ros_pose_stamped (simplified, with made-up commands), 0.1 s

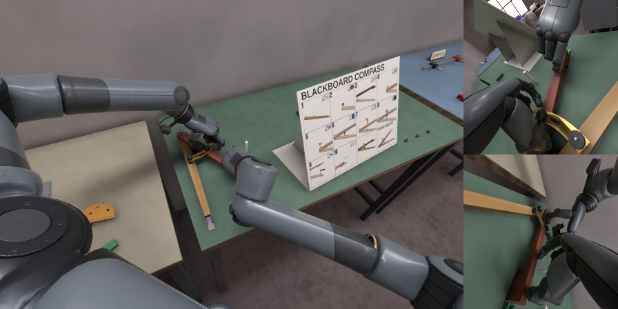R 496 171 49, 53 -14 -84, 36 93 8, 36, tips 17 11 123, 27 82 125, 6 44 75, -13 40 67. L 538 315 36, -1 1 -100, -49 87 1, 16, tips 17 -24 107, 26 -69 109, 6 -44 75, -13 -40 67. Base. Head 25 49. Camera 118 32 571, 60 28 -75, 42 -91 0
right_pose: {position: {x: 0.4957, y: 0.1706, z: 0.0491}, orientation: {x: 0.186, y: 0.941, z: -0.016, w: 0.283}}
right_gripper: {position: 0.0355}
right_thumb: {thumb_x: 0.0167, thumb_y: 0.0109, thumb_z: 0.1233}
right_index: {index_x: 0.0268, index_y: 0.0820, index_z: 0.1245}
right_middle: {middle_x: 0.0056, middle_y: 0.0438, middle_z: 0.0751}
right_ring: {ring_x: -0.0131, ring_y: 0.0401, ring_z: 0.0669}
left_pose: {position: {x: 0.5378, y: 0.3154, z: 0.0359}, orientation: {x: 0.253, y: -0.967, z: -0.006, w: 0.005}}
left_gripper: {position: 0.0163}
left_thumb: {thumb_x: 0.0171, thumb_y: -0.0236, thumb_z: 0.1075}
left_index: {index_x: 0.0260, index_y: -0.0688, index_z: 0.1092}
left_middle: {middle_x: 0.0056, middle_y: -0.0440, middle_z: 0.0746}
left_ring: {ring_x: -0.0131, ring_y: -0.0405, ring_z: 0.0666}
base: {forward: 0.0000, left: 0.0000, turn_left: 0.000}
head: {pan: 0.433, tilt: 0.850}

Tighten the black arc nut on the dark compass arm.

right_pose: {position: {x: 0.4978, y: 0.1683, z: 0.0372}, orientation: {x: 0.189, y: 0.942, z: -0.017, w: 0.278}}
right_gripper: {position: 0.0353}
right_thumb: {thumb_x: 0.0233, thumb_y: 0.0109, thumb_z: 0.1238}
right_index: {index_x: 0.0267, index_y: 0.0826, index_z: 0.1251}
right_middle: {middle_x: 0.0056, middle_y: 0.0438, middle_z: 0.0747}
right_ring: {ring_x: -0.0131, ring_y: 0.0406, ring_z: 0.0669}
left_pose: {position: {x: 0.5400, y: 0.3168, z: 0.0349}, orientation: {x: 0.386, y: -0.922, z: -0.001, w: 0.000}}
left_gripper: {position: 0.0164}
left_thumb: {thumb_x: 0.0172, thumb_y: -0.0235, thumb_z: 0.1075}
left_index: {index_x: 0.0258, index_y: -0.0689, index_z: 0.1092}
left_middle: {middle_x: 0.0056, middle_y: -0.0440, middle_z: 0.0747}
left_ring: {ring_x: -0.0131, ring_y: -0.0405, ring_z: 0.0667}
